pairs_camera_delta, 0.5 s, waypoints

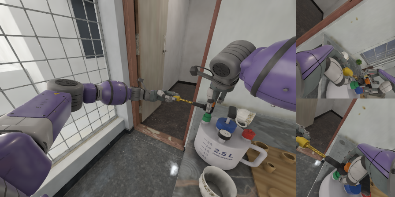R 255 36 420, 0 88 47, 61 -38 69, 35, tips 15 22 124, 24 73 125, 6 72 125, -10 40 66. L 141 -3 512, 77 29 -57, -63 16 -76, 23, tips 15 -26 124, 24 -63 125, 6 -65 125, -10 -40 66. Base. Head 40 28. Camera 448, 0 -88 -47

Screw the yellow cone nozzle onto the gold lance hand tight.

R: position x=+0 y=+0 z=+0 grip=+1 thumb thumb_x=+0 thumb_y=-1 thumb_z=+0 index index_x=+1 index_y=+0 index_z=+0 ring ring_x=+0 ring_y=+0 ring_z=+0 | L: position x=+1 y=+0 z=+0 rotation rx=+34.9 ry=+12.9 rz=-25.9 grip=-19 thumb thumb_x=+1 thumb_y=-13 thumb_z=-2 index index_x=-1 index_y=+6 index_z=-1 middle middle_x=+0 middle_y=+4 middle_z=-1 ring ring_x=+0 ring_y=+0 ring_z=-2 | base forward=+0 left=+0 turn_left=+0.0
